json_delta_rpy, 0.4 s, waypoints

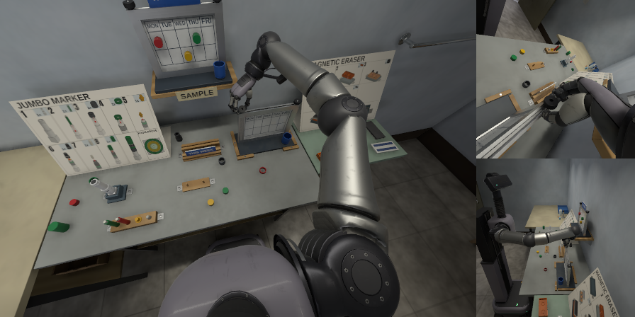R 559 -119 1009, 0 0 -100, -32 95 0, 21, tips 13 22 104, 20 56 105, 5 55 105, -8 34 55. Base. Head -12 59. Camera 118 -15 1411, 50 -10 -86, -20 -98 0

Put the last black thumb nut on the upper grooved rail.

{"arm": {"position": {"x": -0.5, "y": 0.3, "z": 0.3}, "rotation": {"roll": 0.1, "pitch": -0.4, "yaw": 6.8}, "grip": 0.16, "thumb": {"thumb_x": 0.0, "thumb_y": 5.4, "thumb_z": 0.1}, "index": {"index_x": 0.0, "index_y": 0.9, "index_z": 0.0}, "middle": {"middle_x": 0.0, "middle_y": -8.3, "middle_z": 0.1}, "ring": {"ring_x": 0.0, "ring_y": 0.0, "ring_z": 0.1}}, "base": {"forward": 0.0, "left": -0.2, "turn_left": 0.0}}
